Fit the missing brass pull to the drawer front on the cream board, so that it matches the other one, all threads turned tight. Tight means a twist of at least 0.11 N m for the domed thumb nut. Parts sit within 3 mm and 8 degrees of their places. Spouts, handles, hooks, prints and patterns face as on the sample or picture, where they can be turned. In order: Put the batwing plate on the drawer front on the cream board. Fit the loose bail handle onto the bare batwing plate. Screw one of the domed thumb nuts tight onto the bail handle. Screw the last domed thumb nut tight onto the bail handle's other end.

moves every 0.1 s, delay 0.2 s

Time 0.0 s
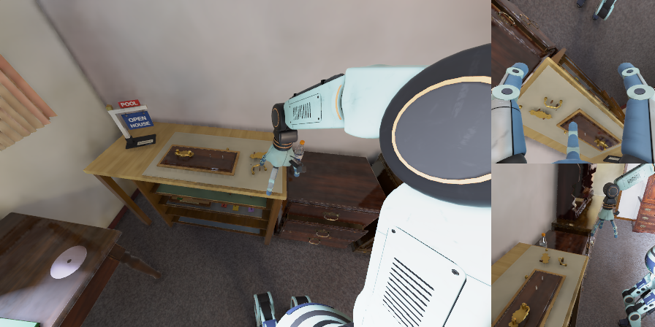C547 R530622349500600501401500490142t500418647i571541647m429541647e547518274

hold
B503502498
B511507493
B521513486
B531519479
B540524474
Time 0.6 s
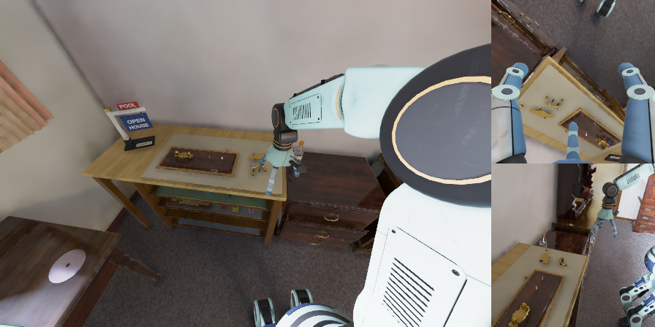C547 R530622350500600501401500490142t500418647i571541647m429541647e546518275

B547528469
B552530466
B555532464
B555532464
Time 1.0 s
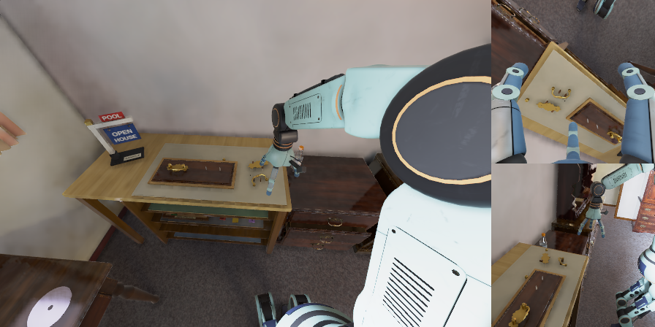C547 R531622349500600501401500490142t500418647i571541647m429541647e547518274

B553531465
B548529468
B542525472
B535521476
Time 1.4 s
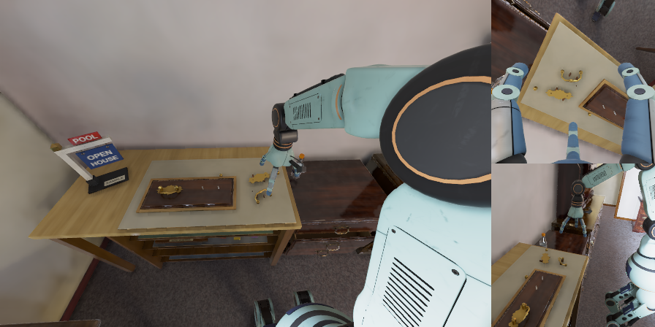C547 R531622349500600500401500490142t500418647i571541647m429541647e547518273

B526515482
B516510489
hold
hold
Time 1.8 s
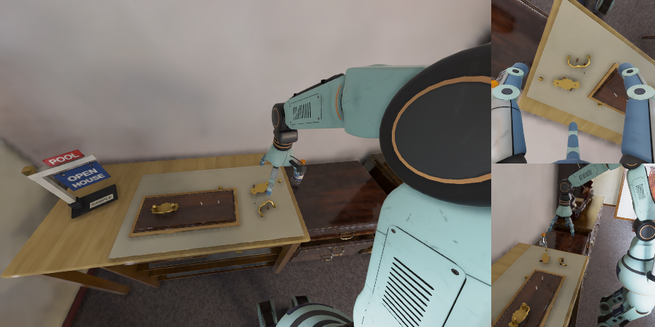C547 R531622349500600500401500490142t500418647i571541647m429541647e547518273

hold
hold
hold
hold
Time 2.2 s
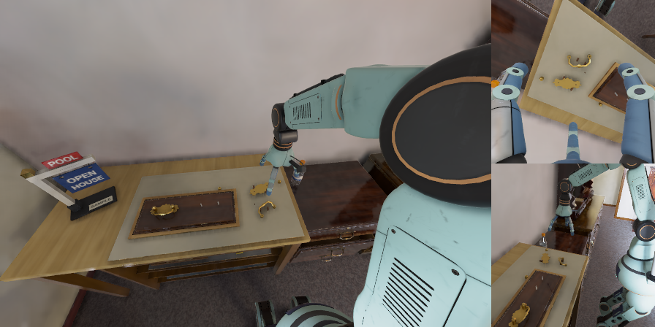C547 R530622349500600501401500490142t500418647i571541647m429541647e546518274

hold
R500501500t500501500i499500500m501500500
R499505504500501500500t500512500i490494500m510494500
R497511509
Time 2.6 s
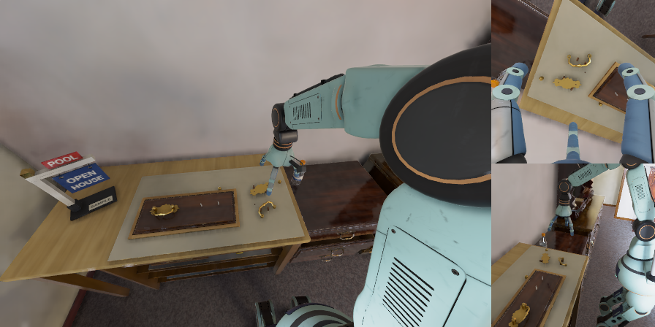C547 R530622349500600501401500490142t500418647i571541647m429541647e546518274

R495519515500502500500t500510499i491495499m509495499
R493526520500503500500t500507499i491495499m509495499
R492533524500503500500t500506500i490494500m510494500
R491540527500503500500t500505500i490494500m510494500
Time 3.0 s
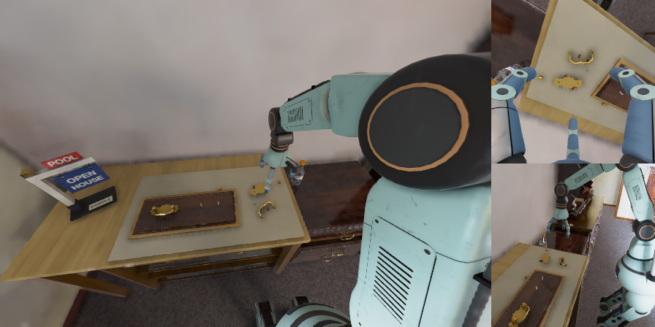C547 R529630355500600500400500493117t500433646i557533647m443533647e545522282

R491543526500503500500t500506500i495497500m505497500
R492543523501503500500t500507500i497498500m503498500
R494539517501503500500t500500501i496498500m504498500
R496534512501503501500t500510500i481489498m519489498
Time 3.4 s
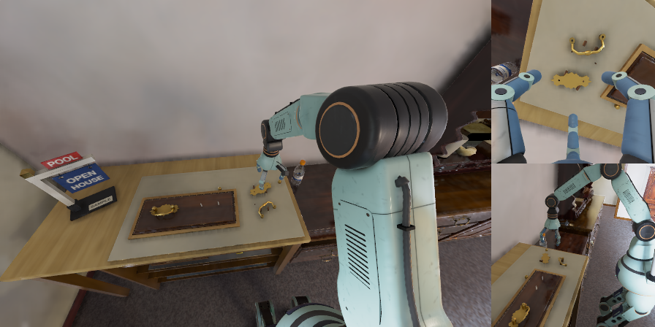C547 R525648366500600499400500497099t500441646i549528647m451528647e541534298

R498525506501502501500t500503500i499500500m501500500
R499517502500502500500t500503499i505503500m495503500
R500508500t500499500
R500503500
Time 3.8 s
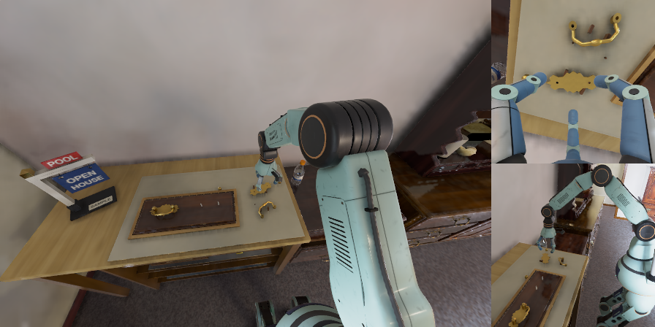C547 R524660370500600499400500501088t500445647i544525647m456525647e539542304

hold
hold
R500505502
R500512504
R500519506500501500500
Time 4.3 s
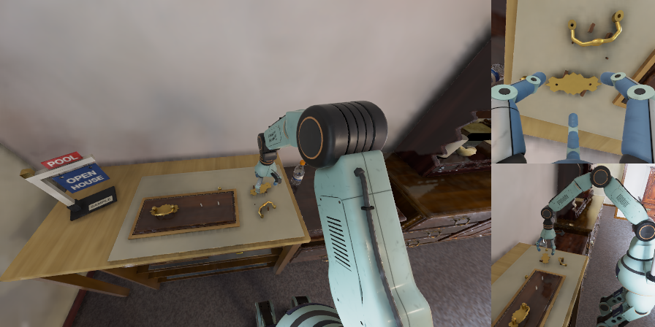C547 R524661370500600500400500501094t500445647i548528646m452528646e539543305

R500522506
R500520504501501500500
R500514501
R500507500
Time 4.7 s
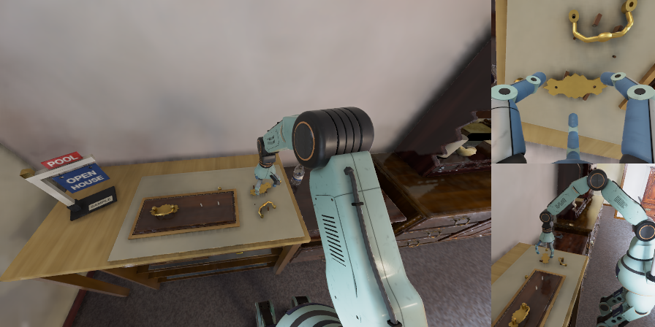C547 R524669372500600499400500502094t500445647i548528646m452528646e538548309

hold
hold
hold
R500502500
R500504500
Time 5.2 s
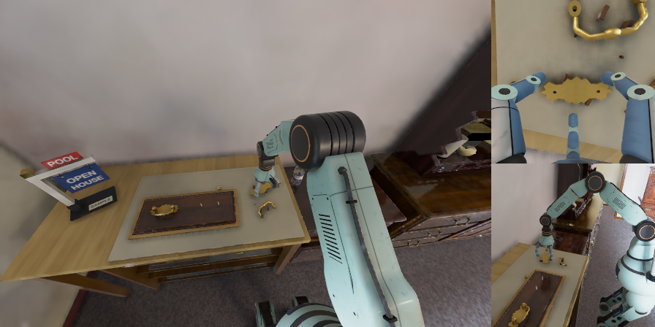C547 R524672372500600500400500503094t500445647i548528646m452528646e538549310

R501505500
R501505500
R500505500
R500505500
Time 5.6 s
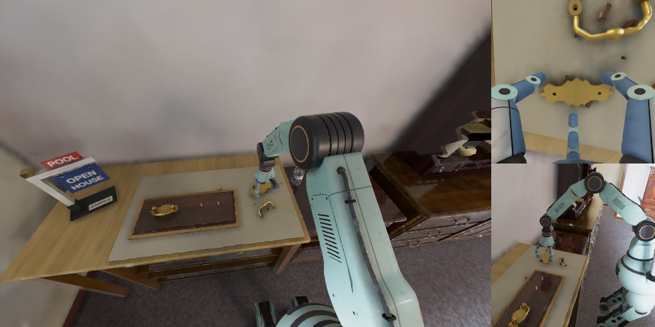C547 R524673372500600500400500503094t500445647i548528646m452528646e538550311

R500505500
R500505500
R500505500
R500505500
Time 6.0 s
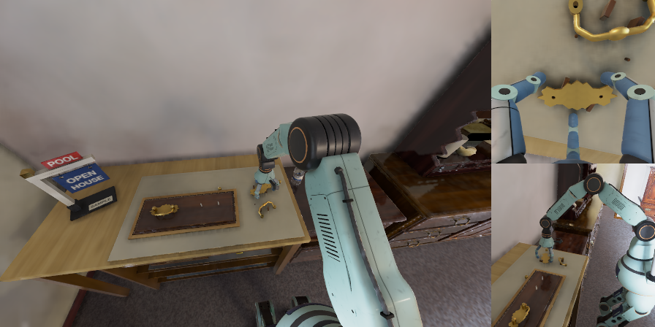C547 R524676372500600500400500503094t500445647i548528646m452528646e538551312

R500505500
R500500500
hold
R500500500
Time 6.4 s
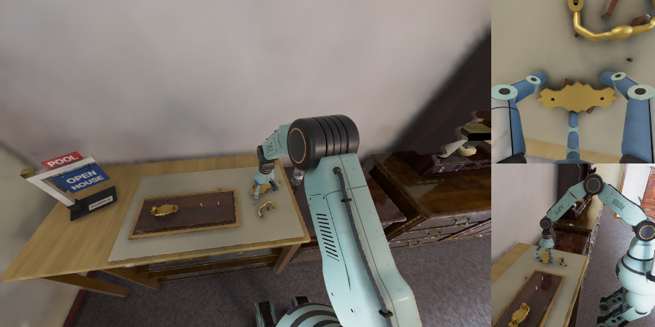C547 R524677372500600501400500503094t500445647i548528646m452527646e537552312

hold
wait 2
R499499501
R499499502t500506500i494497500m506497500
R499499502t500512500i489494500m511494500
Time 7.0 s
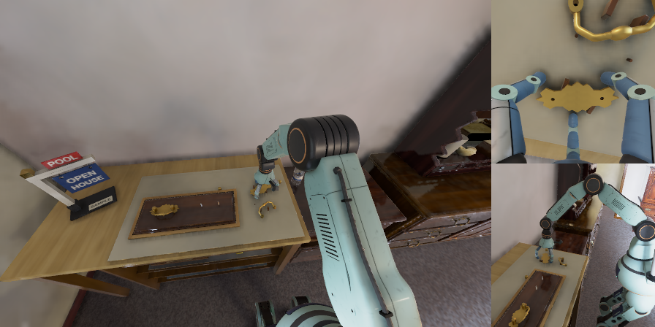C547 R524676372500600500400500503094t500445647i548528646m452528646e537552312

Rt500511500i489494500m511494500
Rt500511499i490494500m510494500
Rt500512500i490494500m510494500
Rt500501500i499499500m501499500
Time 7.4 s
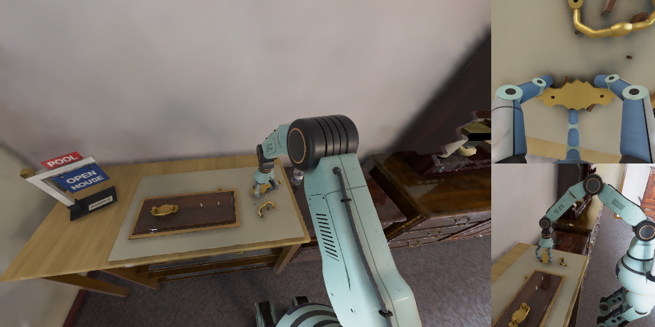C547 R524676373500600500400500503069t500458647i537521646m463521646e537552312

Rt500502499i496497499m505497499
Rt500504498i491496497m509495497
Rt500507498i489495497m511494497
hold
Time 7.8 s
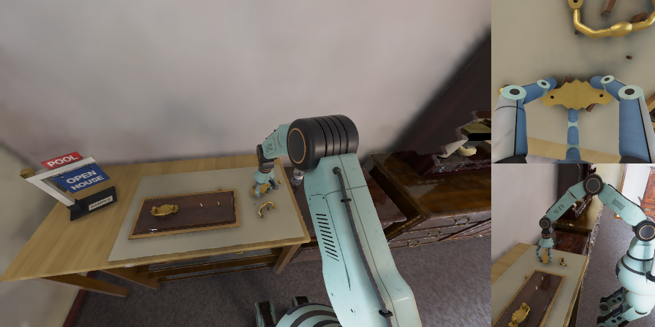C547 R524676373500600500400500503059t500464646i533518646m466518646e537552312

hold
Rm511496498
hold
R500499500
R500495500i491498498
R500490500i491499498
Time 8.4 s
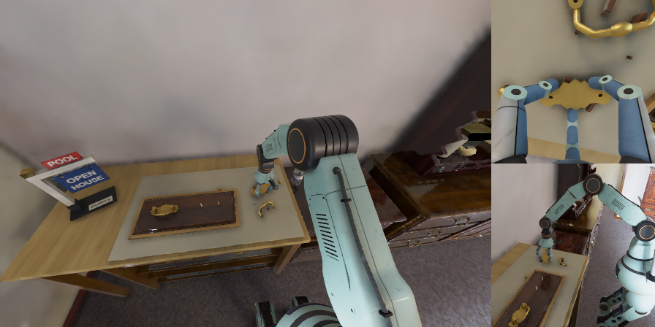C547 R524676373500600500400500503056t500466645i532516645m466518646e537552312

R499482500500501500500
R495476499500502500500
R482475495500504500500
R469478492500506500500
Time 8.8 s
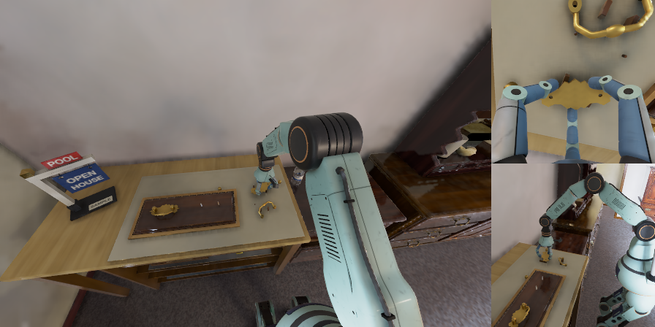C547 R523670373500600500400500504056t500466645i532516645m466518646e537548309

R459486489499507500500m512497497
R454495488499508500500
R452500487500508500500i490499498
R452501487500508500500
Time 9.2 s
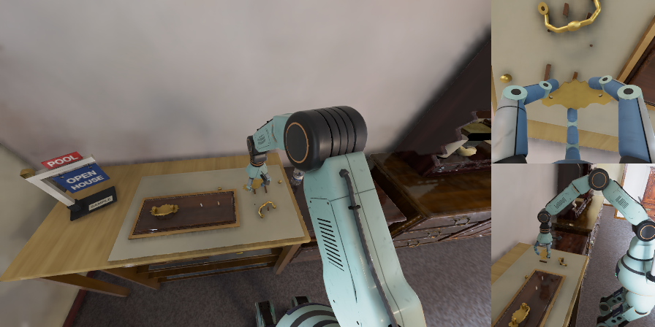C547 R509663369500600500401500513056t500466645i532516645m466518646e530545305

R451500487500508500500i490500498
R451499487500508500500
R453500487500508501500
R453500488500508501500t500502500
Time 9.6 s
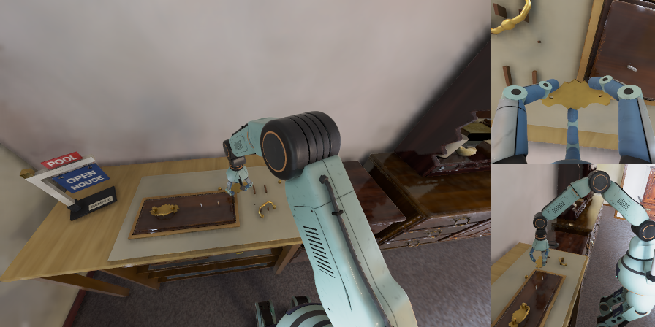C547 R487663363501600500403501525056t500466645i532517645m466518646e520548303

R459500489500508500500
R465502490500508500500
R475503493500506501500
R484504496500503501500
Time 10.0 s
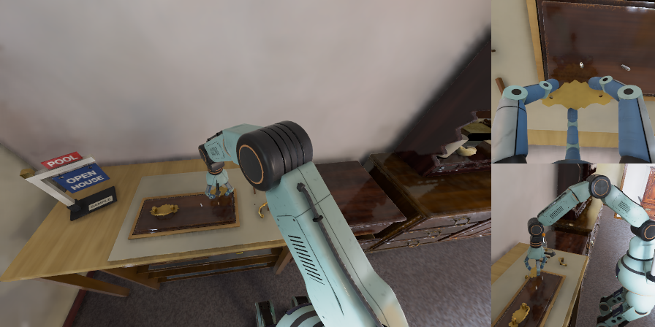C547 R468663358501600500407501537056t500466645i532517645m466518646e510552300

hold
R498501500
hold
Ri490500498
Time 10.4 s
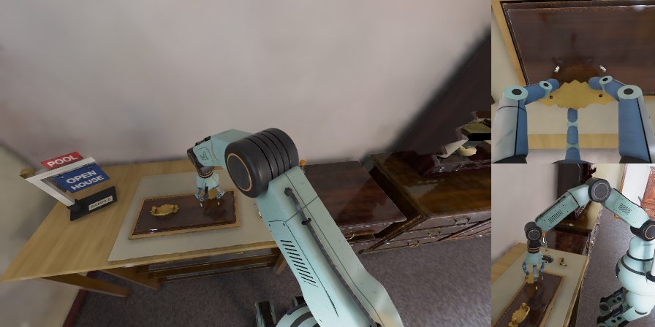C547 R462664356500600500409500541056t500466645i532517645m466518646e508554300

R500500499500501500500
R500500494
R499501488501501499500
R499502481
R498503479501501499500
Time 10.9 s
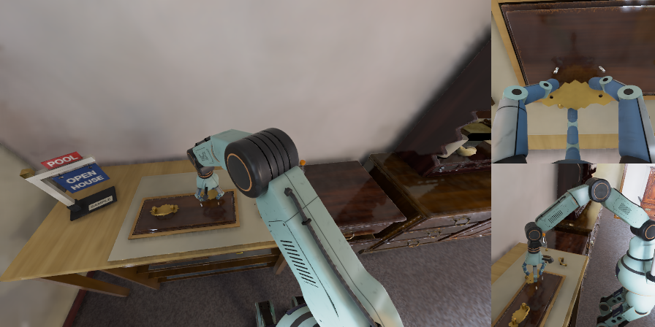C547 R462665355500600500409500542056t500466645i532517646m466518646e508553300

R499505485
R499507492
R499505497
hold
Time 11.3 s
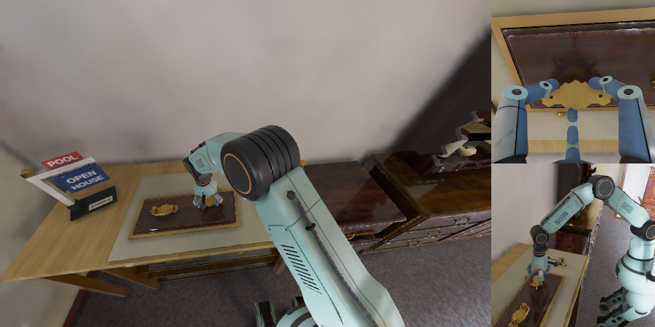C547 R461666348501600501410501543056t500466645i532517646m466518646e507550297

hold
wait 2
R500501500
R501502500501500500500
R501503500
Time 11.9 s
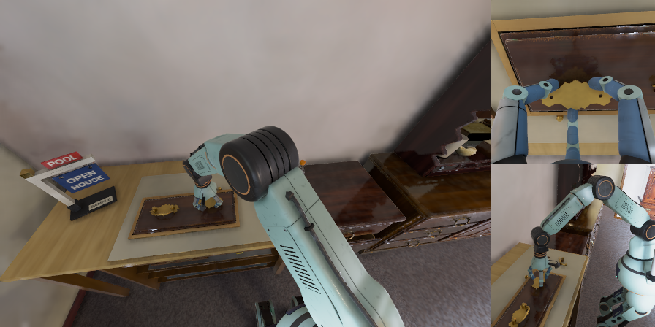C547 R461668347501600501410501543056t500466645i532517646m466518646e507550297

R500503500
R500503500t500501499
R500503500m513497497
R500504500
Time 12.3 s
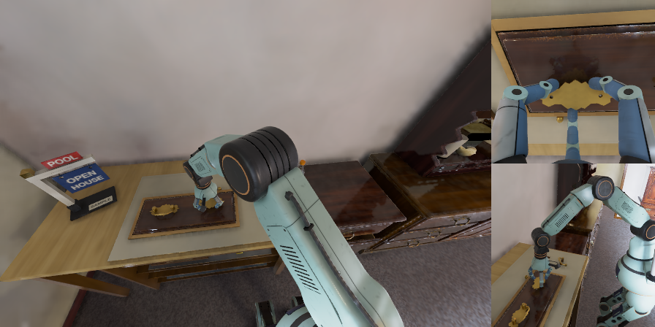C547 R461669347501600502410500543056t500466645i532517646m466518646e506551297

R500505500
R500505500
R500504500t500501500
R500504500
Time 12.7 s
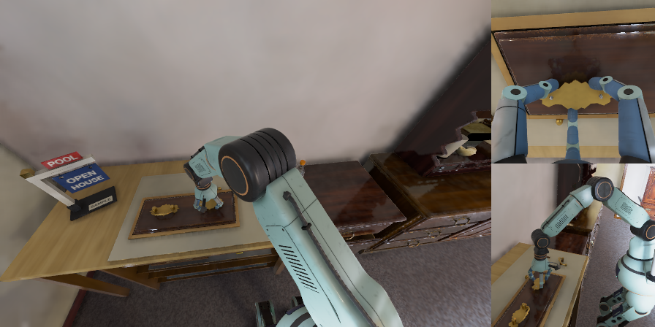C547 R461671347502600502410500543056t500466645i532517646m466518646e506552297

R500503500
R500500500
hold
hold
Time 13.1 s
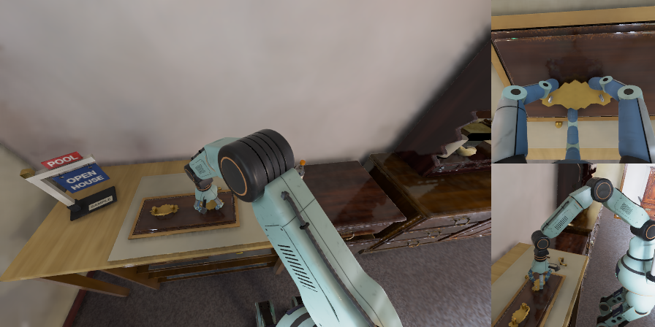C547 R461672347501600502410500543056t500466645i532517645m466518646e506553298

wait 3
Ri492499499m511497497
Rt500501500i496500500m505499499
R500499500t500499500i501500500m499500500
Rt500497500i502501500m498501500
Rt500495500i504502500m497502500
Rt500490501i507505500m493505500
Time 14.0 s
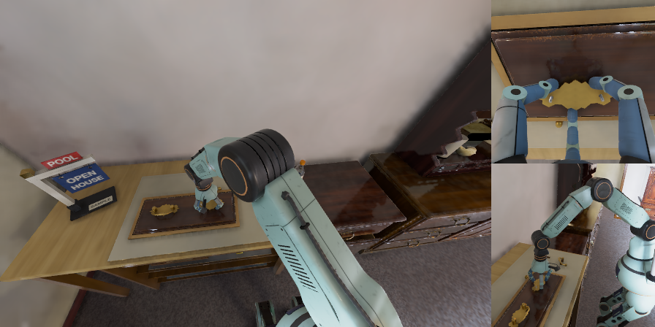C547 R461672347501600502410500543059t500465645i533517646m465519646e506552298

Rt500491501m495504500
Ri504504501
Rt500497500
hold
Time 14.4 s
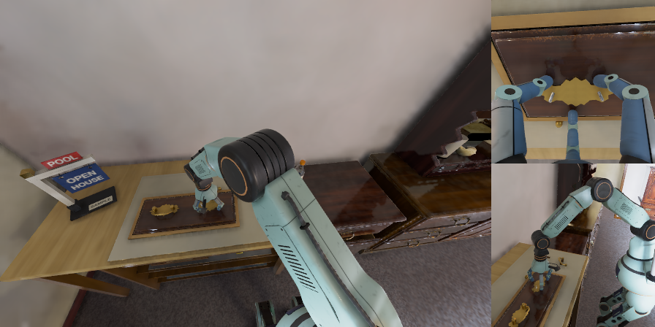C547 R461672347501600502410500543076t500454646i540523646m459523646e506552298

Ri501501500
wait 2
R500497500i501501500
R500492499
R500485499
R500480500
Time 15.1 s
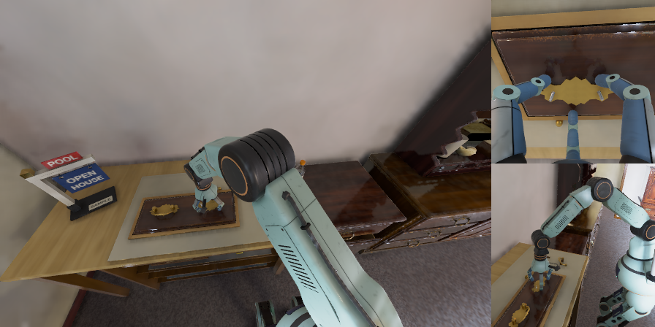C547 R461670347501600502410500543078t500453646i541523646m459523646e506551297

R500479500
R500482500
R500489500
hold
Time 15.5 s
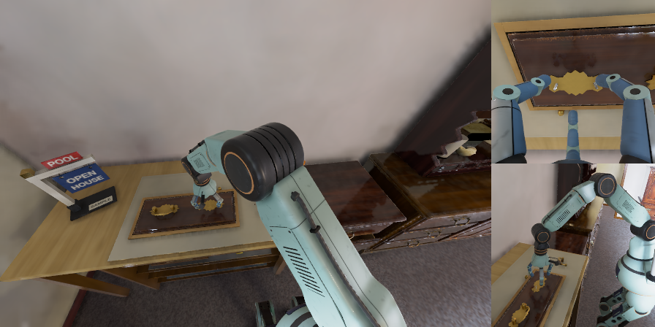C547 R461662347501600502410500543078t500453646i541524646m459523646e508548295

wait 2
Rt500497501i502501501m498502501
Rt500487504i511506503m489507503
Rt500475503i521512502m479512502
Rt500472499i525514499m475514499
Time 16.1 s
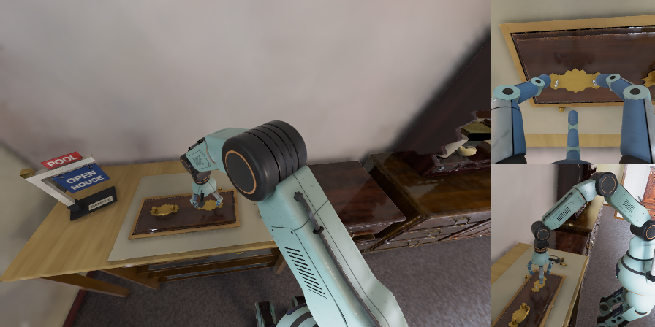C547 R461661347501600502410500543082t500451647i543524647m458524647e508546294

Ri519511497m481511497
Rt500488497
hold
hold
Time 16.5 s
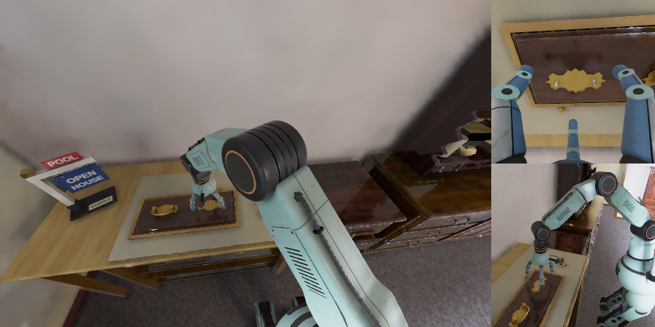C547 R461661347501600502410500543142t500421647i569539647m431540647e508546294

Rt500501500
R501500500t500506500i496498500m505497500
R506500500499502500500t500513500i489494500m511494500
R514500501499503499500t500512500m511494500
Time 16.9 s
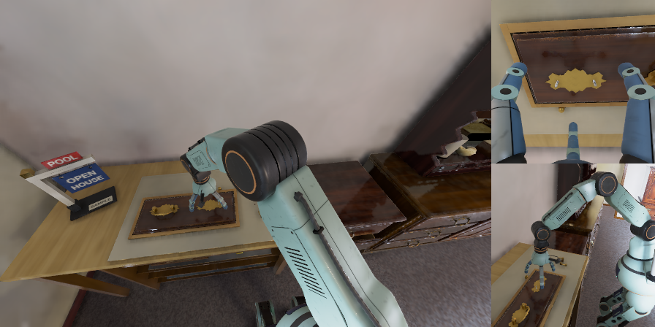C547 R461661347501600502410500543142t500418646i571541647m430541646e508546294

R523501501498505499500t500510500i491495500m510494500
R532502501497508498500t500506500i490495500m510494500
R540502502496509497500t500505500i490494500m510494500
R546502502496509497500t500505500i490494500m510494500
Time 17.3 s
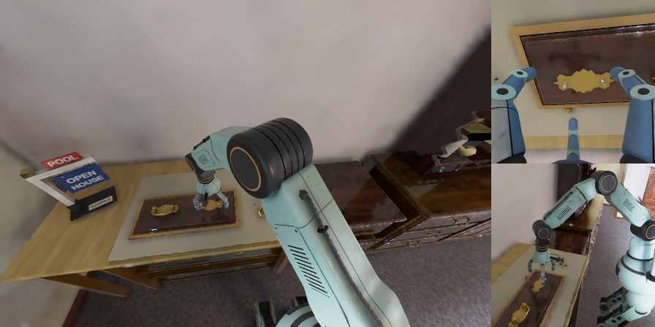C547 R469661347503600500413503549117t500433647i558534647m443533647e513544296

R549502502496509497500t500506500i490494500m510494500
R550502501496509497500t500508500i490494500m510494500
R550502501497509496500t500509500i490494498m510494496
R548502502497509496500t500509500i490494494m510494492
